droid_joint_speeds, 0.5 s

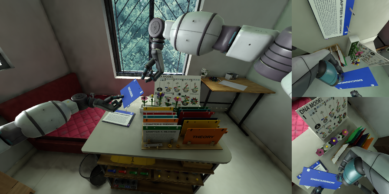R joints 138 26 -93 76 114 -98 138, 796 0 357, -15 67 -72, -2 -73 -68, 0, tips 21 43 153, 24 73 155, 9 54 92. L joints 88 56 -64 89 -26 58 -74, 783 156 227, 18 -87 47, 16 49 86, 0, tips 22 -51 153, 28 -66 155, 9 -55 79. Torso joints 381. Base. Head 0 32. Camera 243 -1 572, 85 0 -53, 0 -100 0

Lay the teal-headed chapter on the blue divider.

[0.03, 0.01, -0.07, 0.18, -0.42, 0.11, -0.95, 1.00, 0.000, 0.000, 0.000, 0.000, 0.000, 0.000, 0.000, 0.000, 0.000, 0.42, 0.44, -0.55, 0.65, -0.85, -0.81, 1.39, 1.00, 0.004, 0.001, 0.001, 0.000, 0.000, 0.000, 0.000, -0.002, 0.000, 0.001, 0.000, 0.000, 0.000, 0.00, 0.00]
